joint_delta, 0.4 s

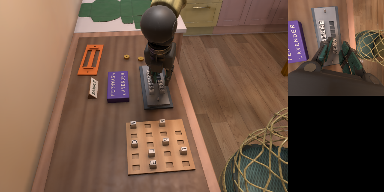R joints 120 11 55 102 -65 -79 -7, 662 29 88, -6 -34 -94, -99 15 0, 30. Torso joints 527. Camera 631 606 555, 11 -71 -70, -99 -16 1

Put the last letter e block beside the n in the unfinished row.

R483429496394701525909500
